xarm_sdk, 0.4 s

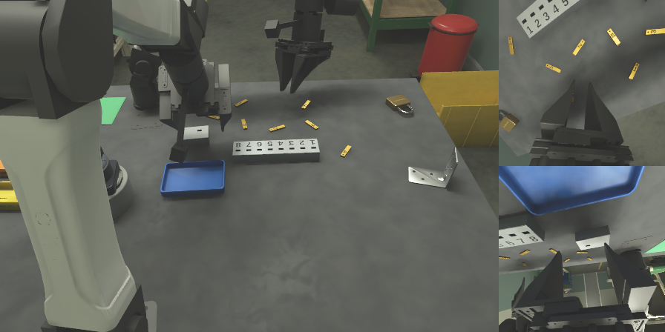R 180 110 46, 8 52 -85, -99 13 -1, 75. L 366 193 61, -16 -30 -94, -63 76 -14, 24. Camera 205 -455 458, 8 73 -68, 99 -15 -5
right.set_servo_cartesian([179.5, 110.4, 45.8, -179.3, 31.5, -97.0])
right.set_gripper_position(850)
left.set_servo_cartesian([366.0, 193.2, 61.2, -171.3, -18.1, -143.3])
left.set_gripper_position(267)

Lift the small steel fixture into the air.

right.set_servo_cartesian([173.1, 121.4, 42.6, -179.2, 32.1, -94.9])
